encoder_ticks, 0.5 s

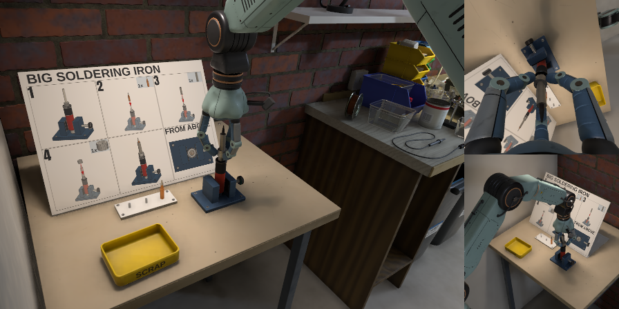R joints -6 35 84 -1 53 -121, 551 60 133, 0 -1 -100, -62 78 0, 20, tips 0 -20 147, 15 9 146, -15 8 146. Torso joints 271. Base. Camera -31 351 491, 76 -42 -49, -43 -90 9
1977,2447,3006,2031,2649,669,20,0,-20,147,15,9,146,-15,8,146,271,0,0,2048

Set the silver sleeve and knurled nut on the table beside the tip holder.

1977,2444,3004,2031,2655,735,22,0,-20,147,16,9,146,-16,8,146,271,0,0,2048
